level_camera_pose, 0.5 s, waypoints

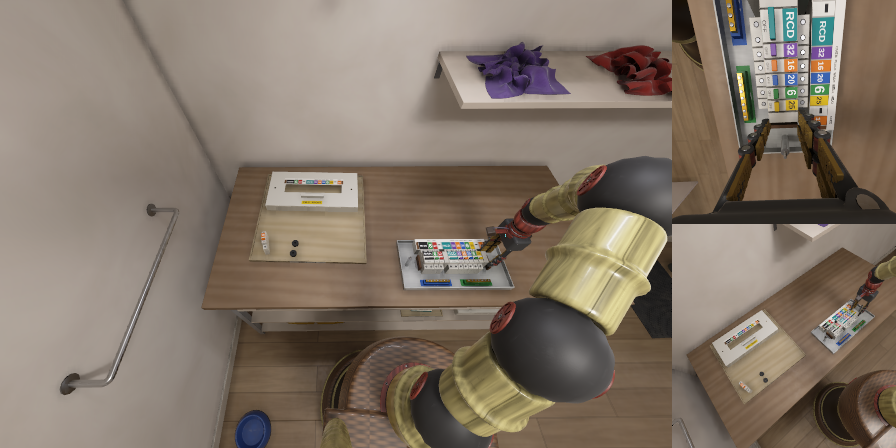R 562 857 422, -1 100 0, -1 0 100, 43. Base. Camera 1760, 0 84 55, 100 0 0
R641714356499600500499500600043 B500500500

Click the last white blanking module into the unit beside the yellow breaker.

R641713356500600500499500600033
